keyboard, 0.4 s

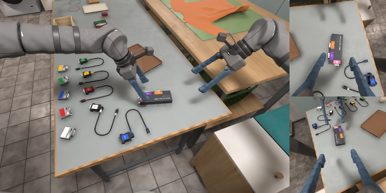R 224 462 451, -63 78 -5, -7 0 100, 92. L -1 508 442, 41 91 1, 1 1 -100, 84. Camera 600, 0 79 62, 100 0 0

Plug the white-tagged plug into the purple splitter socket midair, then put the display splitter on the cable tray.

R> a37 f30 w6 q1 L> a91 r8 s15 e3 j1 x22
